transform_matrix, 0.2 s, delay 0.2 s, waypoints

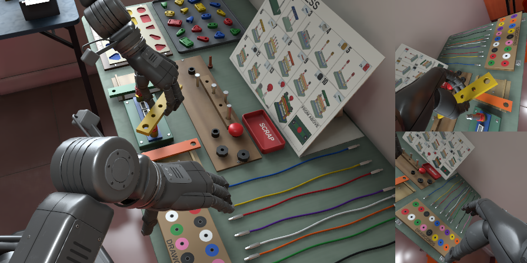R 438 -256 246, 0 0 -100, 97 25 0, 96, tips 15 -12 123, 21 106 124, 4 106 125, -13 107 122, -28 104 102. L 469 72 154, 1 0 -100, -77 64 0, 24, tips 15 -28 124, 23 -67 125, 7 -67 125, -10 -43 56, -22 -42 51. Camera 377 -574 784, 18 64 -74, 96 -28 -1
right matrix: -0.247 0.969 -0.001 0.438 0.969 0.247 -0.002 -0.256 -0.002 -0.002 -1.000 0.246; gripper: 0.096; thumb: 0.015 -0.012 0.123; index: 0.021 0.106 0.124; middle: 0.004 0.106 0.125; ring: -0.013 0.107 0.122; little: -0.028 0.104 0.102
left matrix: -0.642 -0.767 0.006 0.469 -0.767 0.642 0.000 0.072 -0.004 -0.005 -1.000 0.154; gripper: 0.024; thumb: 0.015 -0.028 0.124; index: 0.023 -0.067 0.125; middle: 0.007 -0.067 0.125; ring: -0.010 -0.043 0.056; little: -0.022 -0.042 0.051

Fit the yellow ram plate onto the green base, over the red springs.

right matrix: -0.241 0.970 -0.002 0.438 0.970 0.241 0.003 -0.256 0.003 -0.002 -1.000 0.246
left matrix: -0.383 -0.924 -0.005 0.461 -0.924 0.383 0.005 0.109 -0.003 0.007 -1.000 0.176; gripper: 0.009; thumb: 0.018 -0.056 0.114; index: 0.021 -0.052 0.121; middle: 0.006 -0.053 0.119; ring: -0.010 -0.044 0.055; little: -0.021 -0.041 0.052
